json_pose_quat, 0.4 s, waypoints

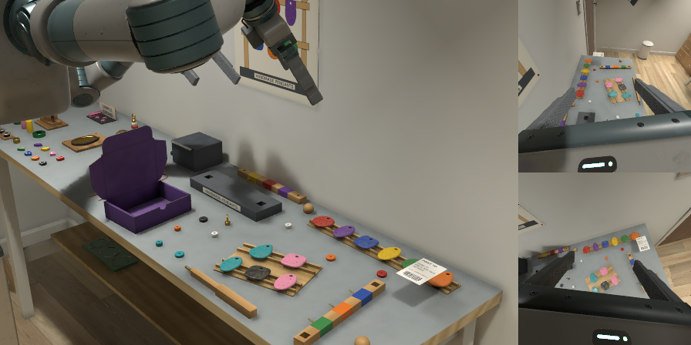R 480 -411 465, 57 7 -82, -24 -94 -24, 128. L 523 -3 368, 10 -87 -49, -96 -21 19, 128. Base. Camera -285 -1439 826, 50 77 -40, 83 -55 -2
{"right": {"position": [0.480, -0.411, 0.465], "rotation": [0.082, -0.942, 0.150, -0.287], "gripper": 0.128}, "left": {"position": [0.523, -0.003, 0.368], "rotation": [0.378, 0.702, -0.500, 0.337], "gripper": 0.128}, "base": [0.000, 0.000, 0.000]}

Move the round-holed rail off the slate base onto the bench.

{"right": {"position": [0.476, -0.408, 0.468], "rotation": [0.081, -0.942, 0.149, -0.290]}, "left": {"position": [0.518, 0.000, 0.370], "rotation": [0.377, 0.701, -0.500, 0.340]}, "base": [0.011, -0.004, 0.000]}
